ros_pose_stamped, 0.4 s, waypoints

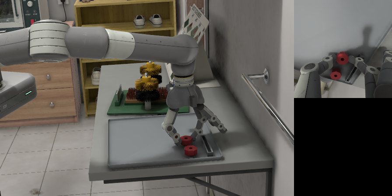R 685 168 34, 1 1 -100, 70 71 2, 32, tips 0 -30 175, 30 119 162, 0 25 177, -30 116 164. Camera 1124 -1166 690, -37 86 -35, 93 37 -5
pose: {position: {x: 0.6852, y: 0.1683, z: 0.0336}, orientation: {x: 0.378, y: 0.926, z: 0.009, w: 0.004}}
gripper: {position: 0.0319}
thumb: {thumb_x: 0.0000, thumb_y: -0.0305, thumb_z: 0.1750}
index: {index_x: 0.0303, index_y: 0.1185, index_z: 0.1622}
middle: {middle_x: 0.0000, middle_y: 0.0248, middle_z: 0.1768}
ring: {ring_x: -0.0303, ring_y: 0.1165, ring_z: 0.1639}

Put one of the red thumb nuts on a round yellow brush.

pose: {position: {x: 0.6853, y: 0.1684, z: 0.0385}, orientation: {x: 0.378, y: 0.926, z: 0.009, w: 0.004}}
gripper: {position: 0.0169}
thumb: {thumb_x: 0.0000, thumb_y: -0.0185, thumb_z: 0.1713}
index: {index_x: 0.0303, index_y: 0.1057, index_z: 0.1707}
middle: {middle_x: 0.0000, middle_y: 0.0069, middle_z: 0.1708}
ring: {ring_x: -0.0303, ring_y: 0.1045, ring_z: 0.1722}
